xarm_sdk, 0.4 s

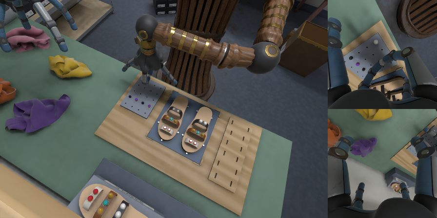R 555 -608 350, 28 1 -96, 47 87 14, 195, tips 0 -110 179, 109 0 179, 0 109 179, -109 0 179. L 472 -271 83, 0 0 -100, -99 13 0, 12, tips 0 15 162, 134 0 167, 0 -16 162, -135 0 167. Camera 945 -174 743, -42 0 -91, -13 99 6
right.set_servo_cartesian([554.9, -607.7, 349.9, 171.5, 13.8, 149.5])
right.set_gripper_position(850)
right.move_thumb(0.0, -109.6, 178.9)
right.move_index(109.4, 0.0, 179.0)
right.move_middle(0.0, 109.4, 179.0)
right.move_ring(-109.4, 0.0, 179.0)
left.set_servo_cartesian([471.8, -271.4, 82.7, -179.8, 0.0, -97.5])
left.set_gripper_position(51)
left.move_thumb(0.0, 15.1, 162.0)
left.move_index(133.8, 0.0, 166.9)
left.move_middle(0.1, -16.4, 161.9)
left.move_ring(-135.0, 0.0, 166.8)

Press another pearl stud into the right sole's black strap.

right.set_servo_cartesian([555.4, -607.3, 350.2, 171.5, 13.8, 149.6])
left.set_servo_cartesian([528.6, -217.4, 124.4, -180.0, 0.1, -97.5])
left.set_gripper_position(38)
left.move_thumb(0.0, 14.2, 161.5)
left.move_index(129.3, 0.0, 170.4)
left.move_middle(0.1, -15.0, 161.3)
left.move_ring(-136.6, 0.0, 165.4)
